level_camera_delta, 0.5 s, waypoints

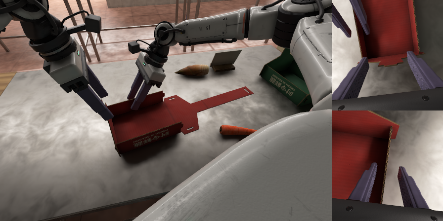R -121 419 412, -49 85 -20, -39 0 92, 44. L -171 320 306, 20 98 8, 38 0 -93, 80. Base. Head -35 49. Camera 464, 0 75 66, 100 0 0

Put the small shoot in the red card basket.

R569456559504508483544 L487503495515500463500 B500500500
